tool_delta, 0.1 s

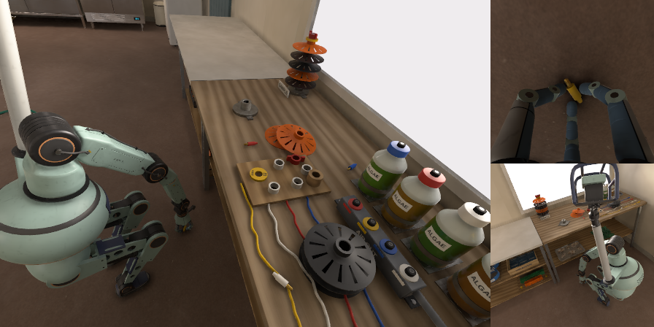R -243 1309 810, 0 100 0, 42 0 -91, 27, tips 0 -20 147, 18 11 147, -21 11 147. Base. Camera 1324, 7 67 74, 99 -10 0

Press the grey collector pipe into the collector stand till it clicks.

R500500502500500500484t500506496i490494495m511494495 B500500500
